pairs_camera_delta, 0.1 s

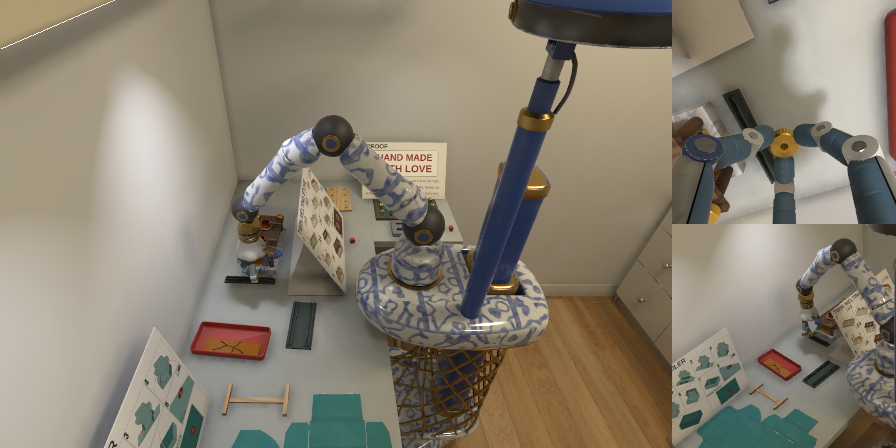R -251 155 1240, -1 78 62, -79 37 -49, 20, tips 0 -18 146, 16 9 146, -15 9 146. Base. Camera 993, 1 -78 -62

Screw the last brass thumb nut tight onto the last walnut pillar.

position x=+3 y=-26 z=-9 rotation rx=+0.2 ry=-18.8 rz=-15.0 grip=-15 thumb thumb_x=+0 thumb_y=+8 thumb_z=-3 index index_x=-9 index_y=-5 index_z=-5 middle middle_x=+8 middle_y=-5 middle_z=-4 | base forward=+0 left=+0 turn_left=+0.0
